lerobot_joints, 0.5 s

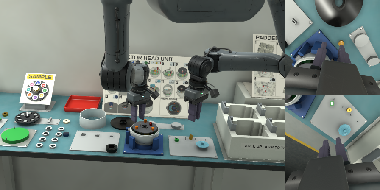R joints -16 24 -40 115 -68 -83 83, 149 -98 156, 0 0 -100, 50 -87 0, 19. L joints -5 1 -30 83 6 -78 47, 339 72 77, -1 0 -100, 39 -92 0, 31. Torso joints 690. Base. Camera -968 487 780, 87 -29 -40, -30 -95 4
{"right_j1.pos": -16.0, "right_j2.pos": 23.5, "right_j3.pos": -39.7, "right_j4.pos": 114.6, "right_j5.pos": -67.9, "right_j6.pos": -82.5, "right_j7.pos": 82.6, "right_grip.pos": 20, "left_j1.pos": -5.1, "left_j2.pos": 1.5, "left_j3.pos": -29.7, "left_j4.pos": 82.9, "left_j5.pos": 5.6, "left_j6.pos": -78.0, "left_j7.pos": 47.3, "left_grip.pos": 33, "t1.pos": 690.3, "forward.pos": 0.0, "left.pos": 0.0, "turn_left.pos": 0.0}

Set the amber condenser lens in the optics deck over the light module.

{"right_j1.pos": -16.6, "right_j2.pos": 25.5, "right_j3.pos": -39.7, "right_j4.pos": 115.8, "right_j5.pos": -66.9, "right_j6.pos": -81.6, "right_j7.pos": 83.5, "right_grip.pos": 20, "left_j1.pos": -1.2, "left_j2.pos": -1.9, "left_j3.pos": -32.6, "left_j4.pos": 74.3, "left_j5.pos": 8.5, "left_j6.pos": -74.0, "left_j7.pos": 50.3, "left_grip.pos": 33, "t1.pos": 690.3, "forward.pos": 0.1, "left.pos": 0.0, "turn_left.pos": 0.0}
